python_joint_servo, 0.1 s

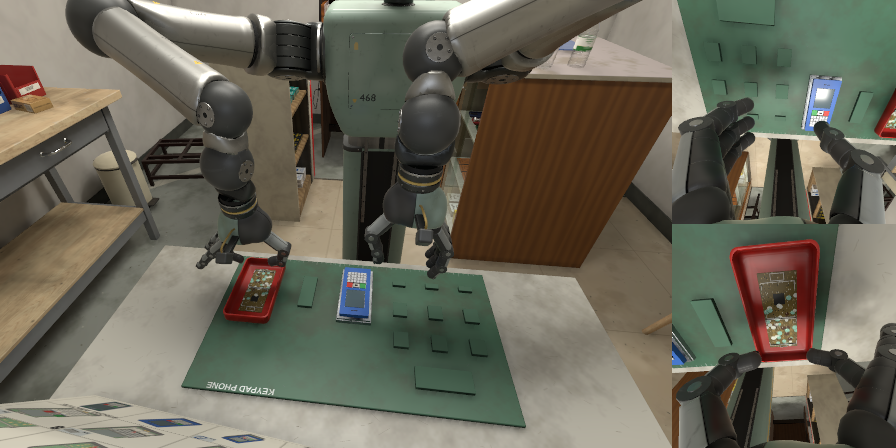R joints 115 50 -121 118 -75 16 -112, 435 -267 64, -13 1 -99, -6 -100 0, 47, tips 0 -34 129, 23 102 130, 0 32 130, -23 102 130. L joints 123 9 -117 102 -62 27 -91, 487 8 139, 0 0 -100, -7 -100 0, 69, tips 0 45 145, 23 -42 147, 0 -42 147, -23 -42 147. Torso joints 710. Base. Camera 917 -84 543, -79 -4 -62, -5 100 0
right.servo_j([2.005, 0.866, -2.118, 2.052, -1.308, 0.271, -1.954])
right.gripper.move(0.047)
right.move_thumb(0.000, -0.034, 0.129)
right.move_index(0.023, 0.102, 0.130)
right.move_middle(0.000, 0.032, 0.130)
right.move_ring(-0.023, 0.102, 0.130)
left.servo_j([2.149, 0.158, -2.038, 1.787, -1.090, 0.479, -1.596])
left.gripper.move(0.069)
left.move_thumb(0.000, 0.045, 0.145)
left.move_index(0.023, -0.042, 0.147)
left.move_middle(0.000, -0.042, 0.147)
left.move_ring(-0.023, -0.042, 0.147)
torso.move(0.710)
base.move(0.000, 0.000, 0.000)

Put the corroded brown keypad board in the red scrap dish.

right.servo_j([2.079, 0.945, -2.106, 2.196, -1.317, 0.193, -1.884])
right.gripper.move(0.053)
right.move_thumb(0.000, -0.038, 0.134)
right.move_index(0.023, 0.102, 0.129)
right.move_middle(0.000, 0.036, 0.136)
right.move_ring(-0.023, 0.102, 0.129)
left.servo_j([2.148, 0.157, -2.039, 1.787, -1.089, 0.478, -1.596])
left.gripper.move(0.070)
left.move_index(0.023, -0.043, 0.147)
left.move_middle(0.000, -0.043, 0.147)
left.move_ring(-0.023, -0.043, 0.147)
